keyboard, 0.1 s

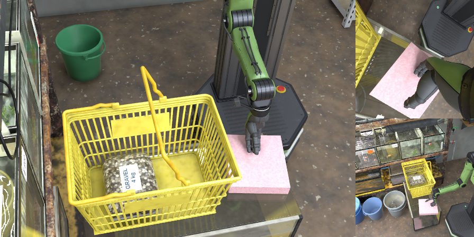R 295 1229 944, 6 65 -76, -1 76 65, 77, tips 15 0 125, 21 92 125, 4 91 125, -12 94 122. Camera 1799, 2 75 66, 100 -3 0

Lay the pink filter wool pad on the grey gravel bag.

> a2 f1 w9 i1 z4
